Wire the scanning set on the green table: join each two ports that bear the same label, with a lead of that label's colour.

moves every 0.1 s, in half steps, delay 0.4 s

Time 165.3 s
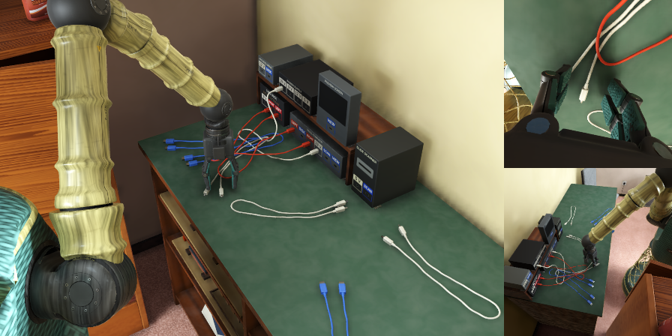C539 R470754556501599487600500507050e414606507

R503510500
hold
hold
R504488508500498500500
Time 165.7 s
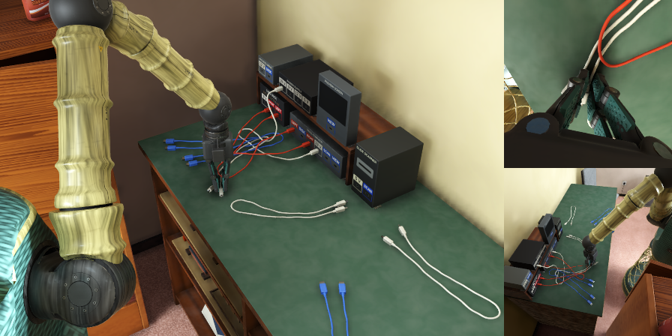C539 R470755556501599488600500508010e414606508

R504460517500494500500
R504426524498484499500
R502404533500470497500e488468459
R503402549500462500500e501470462
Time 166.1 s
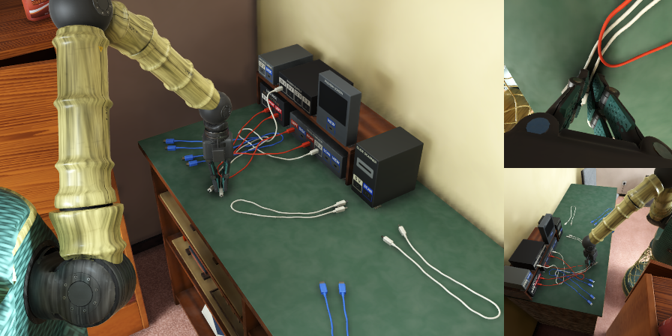C539 R470754556500599488600501508010e414606507

R507412563500456500500e509480474
R508426575500452500500
R508434582500452500500
R508450590500450500500
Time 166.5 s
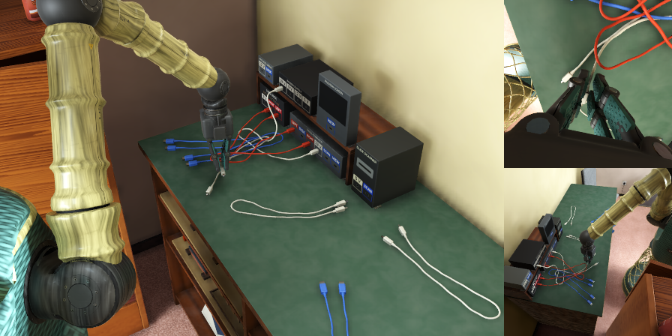C539 R471738563504599488597499525010e412601501

R509466599500446500500
R509480601500446500500
R509488601503446500500
R509496601503444500500e553536539
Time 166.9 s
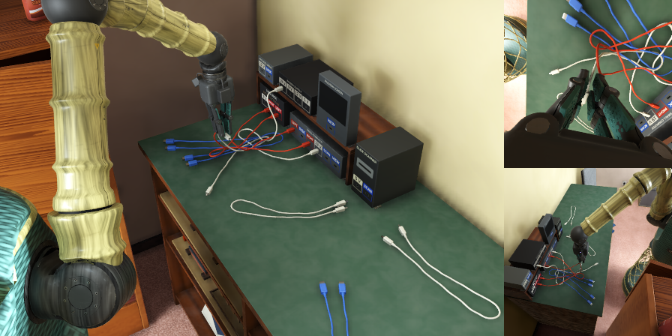C539 R472722579507599489582500558010e415599498

R509500601503444500500e555542543
R511504603503446500500e550550547
R510506604503446500500e547556550
R508516600501446498500e545564553
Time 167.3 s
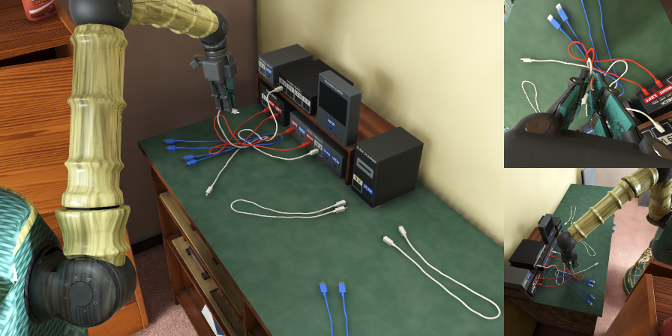C539 R475717602511599493551500586010e424605506

R509532596503448500500
R507558576503452500500
R506578555503456500500
R512592539503456500500
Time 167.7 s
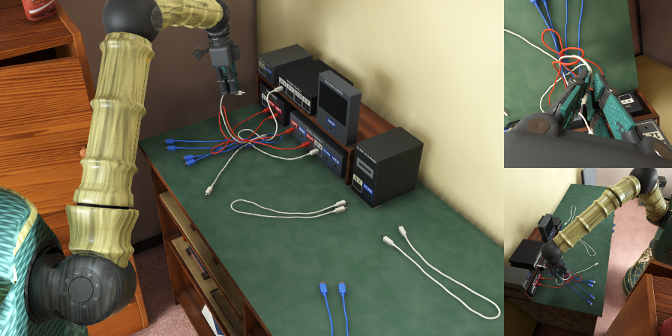C539 R477718625513599498511501599010e436616516

R523596532503458500500
R540586530503466500500
R553566531503474500500
R546540526502484501500
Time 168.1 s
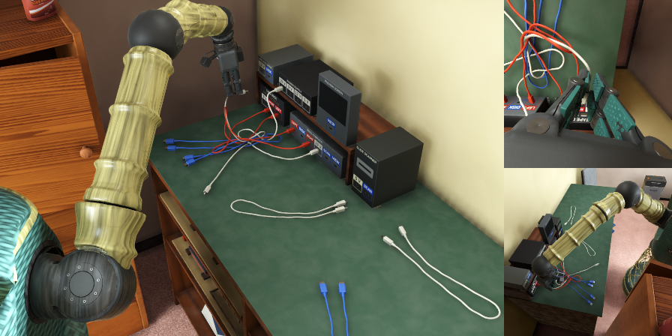C539 R479732640513599503475501597010e444631527

R533522517
R516508508
hold
R498498499
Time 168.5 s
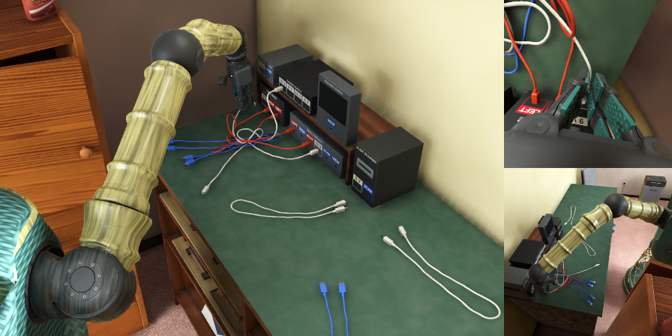C539 R489749647512599507452500588010e455648534

hold
R500500500
R503500503
R507498504
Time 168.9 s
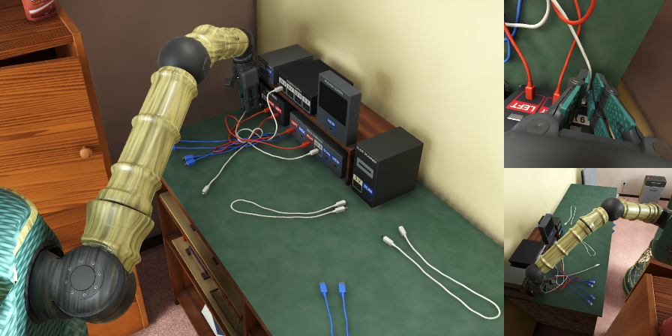C539 R491750649512599507452500587010e456650535

R509498505
R509500505
R507500504
R511500506
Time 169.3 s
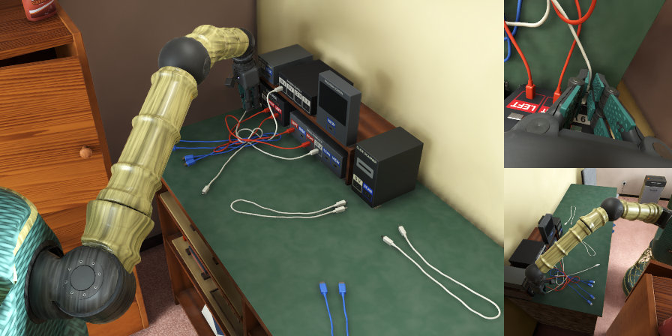C539 R492750649512599507452500588010e456651535

R514502509
R502502501500500500500
R498504499501500498500
hold
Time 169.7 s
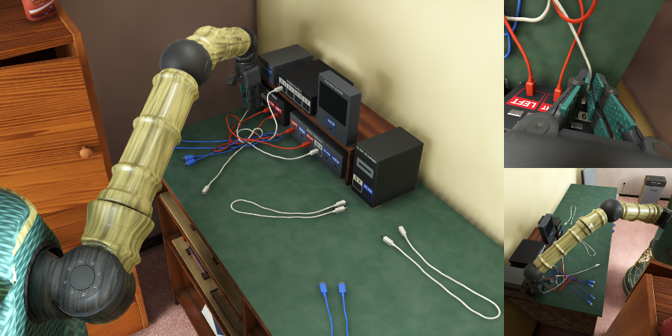C539 R493750650511599506452500588010e457653536

hold
hold
hold
R498502499499500502500
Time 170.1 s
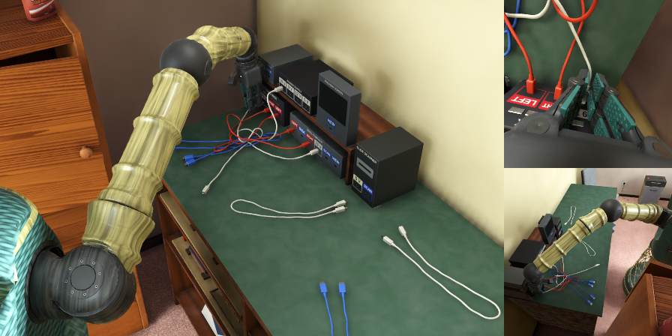C539 R494749650513599507452500588010e457652536

R498504499
R498504499500500500500
R500504500
R503504503
R507504504
R511504506
R514504509
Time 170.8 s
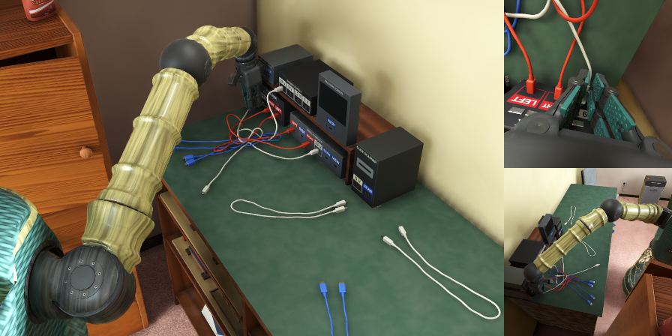C539 R494749650513599508452500588010e456652536

R514504509
R515504507
R518506510
R502504501501500498500
